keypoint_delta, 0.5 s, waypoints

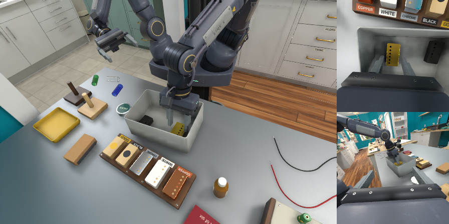R -218 325 636, 62 15 -77, -79 10 -61, 110. L -23 462 363, -10 98 -18, -88 -1 48, 48. Camera 502, -9 74 67, 99 12 0

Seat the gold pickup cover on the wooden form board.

R500500500500500500500500500 L500514499518500493484500511
